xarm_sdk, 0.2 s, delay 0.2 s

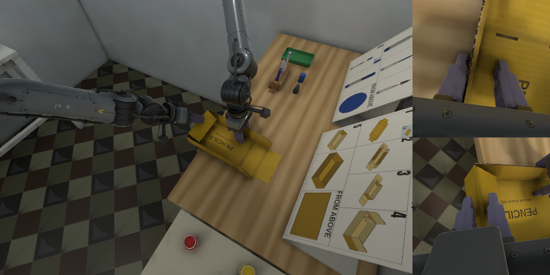R 256 -81 860, 40 63 -67, 87 -4 49, 20. L 422 -38 817, 23 3 -97, -1 -100 -3, 37. Base. Camera 530 -448 1445, -30 45 -84, 86 50 -4
right.set_servo_cartesian([255.9, -80.5, 860.1, 143.4, -34.0, 110.2])
right.set_gripper_position(180)
left.set_servo_cartesian([421.7, -37.7, 817.3, -178.2, -13.4, -1.0])
left.set_gripper_position(338)
base.move(0.0, 0.0, 0.0)

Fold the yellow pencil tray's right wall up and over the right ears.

right.set_servo_cartesian([253.3, -79.8, 855.2, 144.1, -34.4, 110.3])
right.set_gripper_position(172)
left.set_servo_cartesian([421.1, -38.4, 816.3, -178.3, -13.5, -1.0])
left.set_gripper_position(340)
base.move(0.2, 0.1, 0.0)
